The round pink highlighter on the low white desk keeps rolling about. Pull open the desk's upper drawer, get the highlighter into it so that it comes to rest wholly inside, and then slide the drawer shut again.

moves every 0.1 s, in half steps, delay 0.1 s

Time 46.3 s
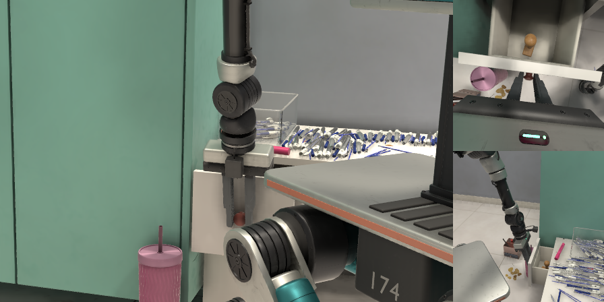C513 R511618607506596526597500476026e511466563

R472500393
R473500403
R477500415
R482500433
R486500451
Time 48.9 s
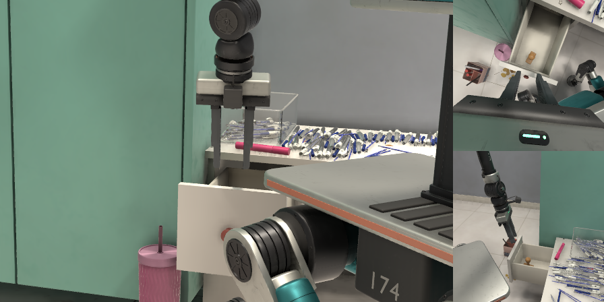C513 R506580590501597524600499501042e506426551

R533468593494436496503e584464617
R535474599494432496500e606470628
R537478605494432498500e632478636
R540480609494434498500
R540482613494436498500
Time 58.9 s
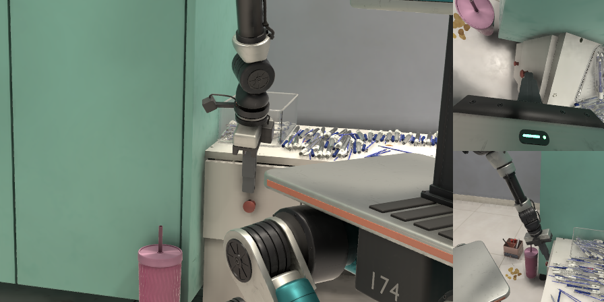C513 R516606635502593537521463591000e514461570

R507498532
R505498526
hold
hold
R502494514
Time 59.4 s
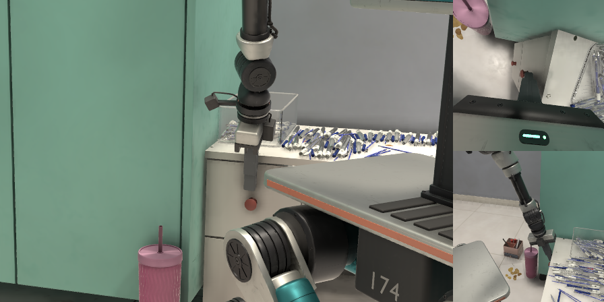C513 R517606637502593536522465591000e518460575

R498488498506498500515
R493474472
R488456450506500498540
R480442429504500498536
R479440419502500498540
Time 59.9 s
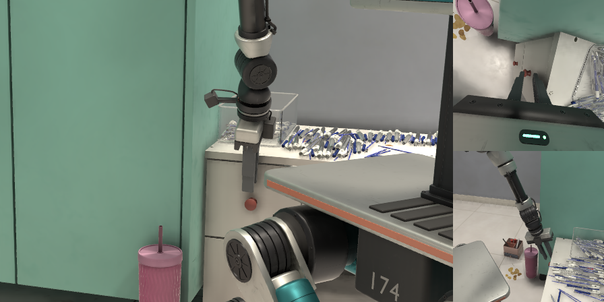C513 R516603633501593537522463591035e512458568

R481440419500500500528
R482446425500500500519
R488456442
R491470458
R497484478
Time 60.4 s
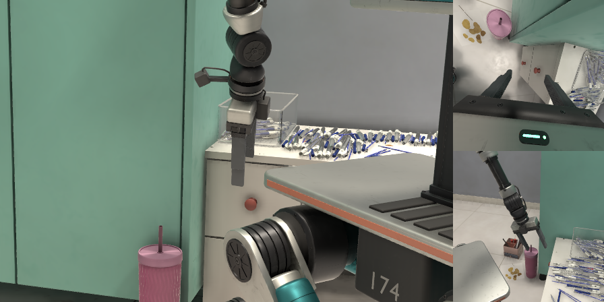C513 R512590617501592538521462590089e502447549

R498494490e496492488
Re498498494
hold
hold
hold
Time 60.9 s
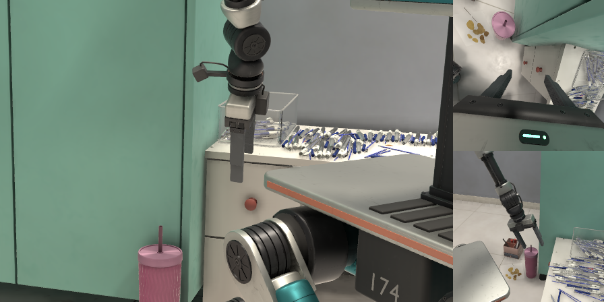C513 R511588614502592538521463590089e501445546

hold
hold
hold
hold
hold
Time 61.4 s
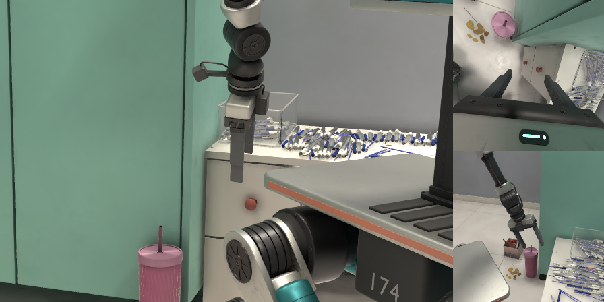C513 R511588614502592538521463590089e501445546

hold
hold
hold
hold
hold
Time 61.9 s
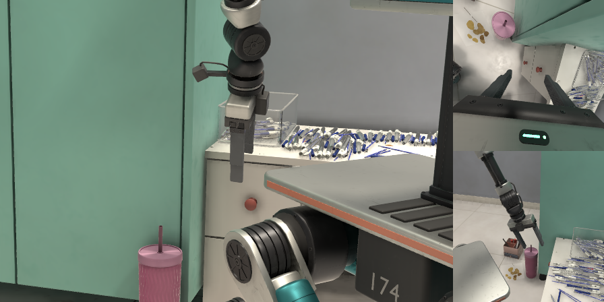C513 R511588614502592538521463590089e501445546

done
